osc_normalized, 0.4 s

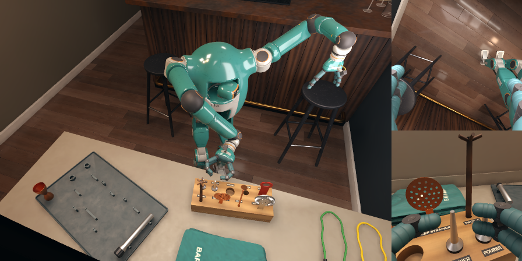R 574 -148 148, 80 -60 -10, -60 -80 1, 35, tips 0 -27 130, 12 25 130, -12 25 130. L 259 479 309, 0 0 -100, 0 -100 0, 126, tips 0 75 145, 12 -74 147, -12 -74 147. Base. Camera 1059 -322 1048, -64 12 -76, 19 98 -1

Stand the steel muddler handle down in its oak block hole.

[-0.168, -0.335, 0.158, 0.296, 0.321, -0.107, 0.43, 0.000, 0.000, 0.000, 0.000, 0.000, 0.000, 0.000, 0.000, 0.000, 0.000, 0.000, 0.000, 0.000, 0.000, 0.000, -1.00, 0.000, 0.000, 0.000, 0.000, 0.000, 0.000, 0.000, 0.000, 0.000, 0.000, 0.000, 0.000]
